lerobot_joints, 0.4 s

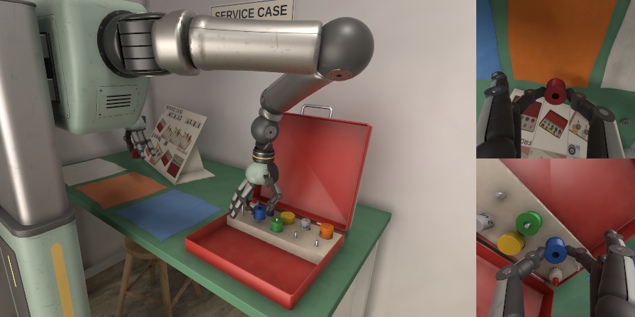R joints 96 70 -123 130 -67 -15 6, 340 -329 79, -2 1 -100, -76 65 2, 27, tips 0 -24 144, 23 82 144, 0 21 146, -23 78 145. L joints 101 60 -118 140 -74 -10 77, 329 261 137, 0 0 -100, 0 100 0, 27, tips 0 24 145, 23 -84 143, 0 -21 146, -23 -84 143. Torso joints 772. Base. Camera -306 -745 481, 75 58 -31, 62 -79 2
{"right_j1.pos": 95.6, "right_j2.pos": 70.3, "right_j3.pos": -123.2, "right_j4.pos": 129.5, "right_j5.pos": -66.7, "right_j6.pos": -15.0, "right_j7.pos": 5.8, "right_grip.pos": 21, "right_thumb_x.pos": 0.0, "right_thumb_y.pos": -23.6, "right_thumb_z.pos": 144.4, "right_index_x.pos": 23.0, "right_index_y.pos": 82.1, "right_index_z.pos": 143.8, "right_middle_x.pos": 0.0, "right_middle_y.pos": 21.2, "right_middle_z.pos": 146.2, "right_ring_x.pos": -23.0, "right_ring_y.pos": 78.3, "right_ring_z.pos": 145.1, "left_j1.pos": 101.2, "left_j2.pos": 60.2, "left_j3.pos": -118.3, "left_j4.pos": 140.4, "left_j5.pos": -73.7, "left_j6.pos": -10.3, "left_j7.pos": 77.3, "left_grip.pos": 22, "left_thumb_x.pos": 0.0, "left_thumb_y.pos": 23.6, "left_thumb_z.pos": 144.8, "left_index_x.pos": 23.0, "left_index_y.pos": -84.4, "left_index_z.pos": 142.9, "left_middle_x.pos": 0.0, "left_middle_y.pos": -21.4, "left_middle_z.pos": 146.1, "left_ring_x.pos": -23.0, "left_ring_y.pos": -84.4, "left_ring_z.pos": 142.9, "t1.pos": 771.8, "forward.pos": 0.0, "left.pos": 0.0, "turn_left.pos": 0.0}

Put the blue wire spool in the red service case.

{"right_j1.pos": 93.4, "right_j2.pos": 69.6, "right_j3.pos": -123.7, "right_j4.pos": 128.1, "right_j5.pos": -64.6, "right_j6.pos": -16.4, "right_j7.pos": 4.6, "right_grip.pos": 10, "right_thumb_x.pos": 0.0, "right_thumb_y.pos": -16.4, "right_thumb_z.pos": 142.4, "right_index_x.pos": 23.0, "right_index_y.pos": 81.7, "right_index_z.pos": 144.0, "right_middle_x.pos": 0.0, "right_middle_y.pos": 9.3, "right_middle_z.pos": 142.8, "right_ring_x.pos": -23.0, "right_ring_y.pos": 78.0, "right_ring_z.pos": 145.3, "left_j1.pos": 101.2, "left_j2.pos": 60.2, "left_j3.pos": -118.2, "left_j4.pos": 140.4, "left_j5.pos": -73.7, "left_j6.pos": -10.3, "left_j7.pos": 77.3, "left_grip.pos": 10, "left_thumb_x.pos": 0.0, "left_thumb_y.pos": 16.2, "left_thumb_z.pos": 142.8, "left_index_x.pos": 23.0, "left_index_y.pos": -88.8, "left_index_z.pos": 139.8, "left_middle_x.pos": 0.0, "left_middle_y.pos": -9.8, "left_middle_z.pos": 142.6, "left_ring_x.pos": -23.0, "left_ring_y.pos": -88.8, "left_ring_z.pos": 139.8, "t1.pos": 771.8, "forward.pos": 0.0, "left.pos": -0.1, "turn_left.pos": 0.0}
